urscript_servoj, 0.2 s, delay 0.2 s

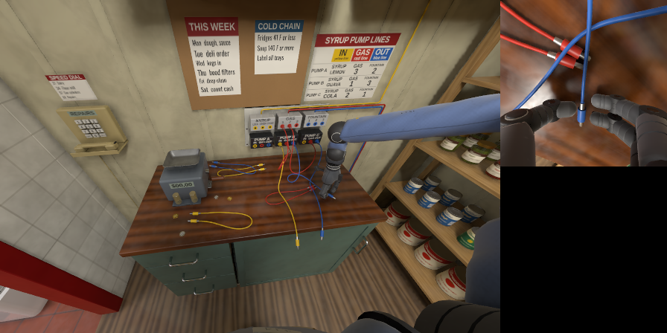R joints 110 56 -134 107 -69 0 -169, 660 -502 912, -6 -14 -99, 59 -80 7, 21, tips 0 -22 159, 15 21 160, -15 21 160. Torso joints 778. Base. Camera 140 -19 1603, 75 -10 -65, -13 -99 0
servoj([1.9248, 0.9857, -2.3419, 1.8731, -1.2114, -0.0020, -2.9536])
rq_move(220)
set_thumb([0.000, -0.022, 0.159])
set_index([0.015, 0.021, 0.160])
set_middle([-0.015, 0.021, 0.160])
set_torso([0.778])
set_base([0.000, 0.000, 0.0000])

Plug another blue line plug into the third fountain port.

servoj([1.9161, 0.9929, -2.3447, 1.8749, -1.2043, -0.0119, -2.9568])
set_thumb([0.000, -0.023, 0.159])
set_index([0.015, 0.022, 0.160])
set_middle([-0.015, 0.022, 0.160])
set_base([0.000, 0.000, -0.0001])
